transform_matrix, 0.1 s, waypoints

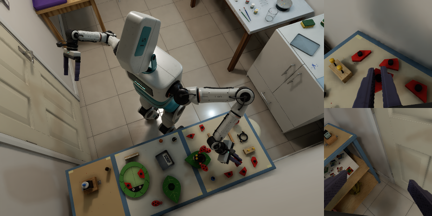R 368 -429 233, 68 34 -66, 11 -93 -36, 128. L 44 704 70, -25 72 -65, 94 33 0, 13. Base. Camera 458 495 1339, -26 -28 -92, -67 74 -3
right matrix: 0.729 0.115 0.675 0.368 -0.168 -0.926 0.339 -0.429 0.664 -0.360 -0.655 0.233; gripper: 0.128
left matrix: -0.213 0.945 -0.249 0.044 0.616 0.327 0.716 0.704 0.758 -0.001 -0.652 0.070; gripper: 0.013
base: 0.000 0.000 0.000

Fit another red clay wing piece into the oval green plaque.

right matrix: 0.729 0.115 0.675 0.368 -0.168 -0.925 0.340 -0.429 0.664 -0.361 -0.655 0.233
left matrix: -0.048 0.997 -0.056 0.136 0.647 0.074 0.759 0.692 0.761 0.000 -0.648 0.100; gripper: 0.000
